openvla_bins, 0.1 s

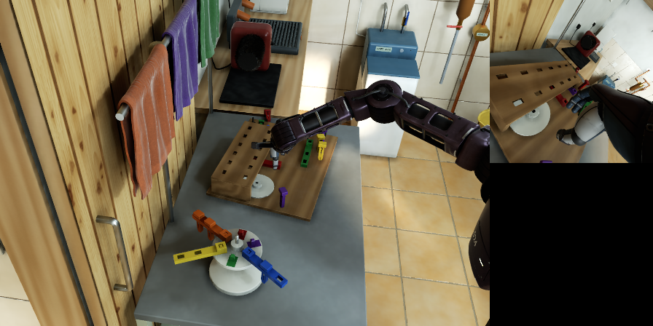R 90 -8 1471, -3 74 67, 2 -67 74, 39, tips 13 14 105, 20 65 105, 5 65 105, -8 34 56, -18 33 50. Base. Camera 1093, 2 -76 -65

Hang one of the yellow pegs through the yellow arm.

139 122 137 126 111 113 123 128 128 128 128 128 128 128 128 128 128 128 128 128 128 128 128 128 128
